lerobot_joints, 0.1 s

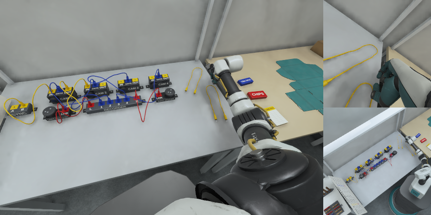R joints 28 46 64 33 -59 11, 504 -640 819, -2 -3 -100, 88 -47 0, 5, tips 17 32 106, 18 62 108, 6 43 74, -10 40 66, -21 39 59. Torso joints 311. Base. Head -29 50. Camera 88 -43 1403, 52 -31 -80, -48 -88 3
{"j1.pos": 27.6, "j2.pos": 46.5, "j3.pos": 63.9, "j4.pos": 33.1, "j5.pos": -59.0, "j6.pos": 10.5, "grip.pos": 6, "thumb_x.pos": 17.5, "thumb_y.pos": 32.2, "thumb_z.pos": 106.1, "index_x.pos": 17.9, "index_y.pos": 61.6, "index_z.pos": 107.5, "middle_x.pos": 6.2, "middle_y.pos": 43.4, "middle_z.pos": 73.9, "ring_x.pos": -9.7, "ring_y.pos": 40.2, "ring_z.pos": 65.7, "little_x.pos": -21.4, "little_y.pos": 39.2, "little_z.pos": 59.3, "t1.pos": 311.1, "forward.pos": 0.0, "left.pos": 0.0, "turn_left.pos": 0.0, "pan.pos": -28.6, "tilt.pos": 49.7}

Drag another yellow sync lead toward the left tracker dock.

{"j1.pos": 27.9, "j2.pos": 45.1, "j3.pos": 59.6, "j4.pos": 35.6, "j5.pos": -54.8, "j6.pos": 4.0, "grip.pos": 6, "thumb_x.pos": 17.5, "thumb_y.pos": 32.0, "thumb_z.pos": 106.2, "index_x.pos": 17.5, "index_y.pos": 61.9, "index_z.pos": 107.6, "middle_x.pos": 6.1, "middle_y.pos": 43.7, "middle_z.pos": 73.3, "ring_x.pos": -9.7, "ring_y.pos": 40.3, "ring_z.pos": 65.5, "little_x.pos": -21.1, "little_y.pos": 39.2, "little_z.pos": 59.0, "t1.pos": 311.1, "forward.pos": -0.1, "left.pos": -0.1, "turn_left.pos": 0.0, "pan.pos": -28.6, "tilt.pos": 49.7}
